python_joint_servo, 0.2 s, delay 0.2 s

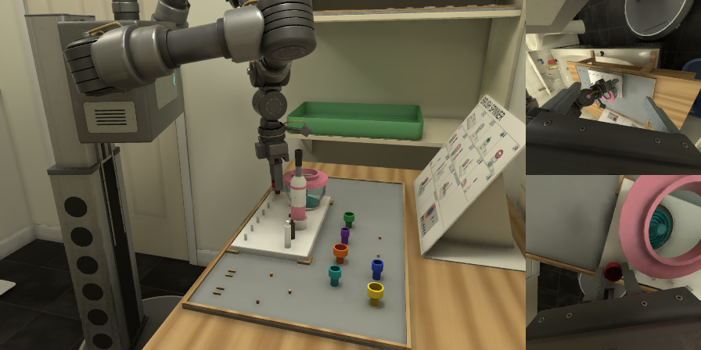R joints 102 12 -114 122 -66 -6 3, 423 -99 59, 8 2 -100, 25 -97 0, 29. L joints 160 -17 146 140 71 34 157, 340 136 331, -6 -59 -80, 51 67 -53, 110. Torso joints 689. Base. Camera 420 -1072 440, -3 94 -35, 100 3 -2
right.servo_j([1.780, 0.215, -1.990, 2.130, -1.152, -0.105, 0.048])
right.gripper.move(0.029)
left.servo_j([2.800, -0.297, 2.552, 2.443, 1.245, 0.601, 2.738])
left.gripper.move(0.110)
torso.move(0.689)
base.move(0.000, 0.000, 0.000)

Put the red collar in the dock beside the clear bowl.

right.servo_j([1.768, 0.213, -1.996, 2.122, -1.149, -0.115, 0.042])
right.gripper.move(0.044)
